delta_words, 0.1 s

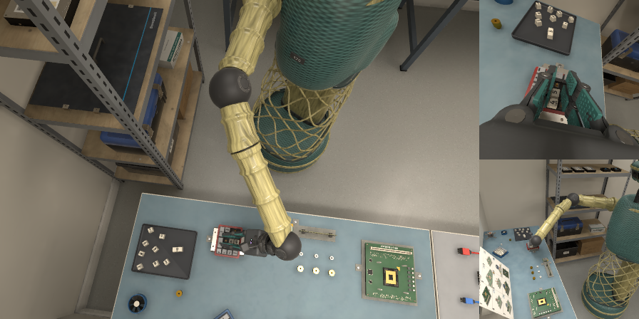R -33 1045 67, -76 65 10, 13 0 99, 20. Base. Camera 1109, 0 94 33, 100 0 0

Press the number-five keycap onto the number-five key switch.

R right 0 open 5 B500500500
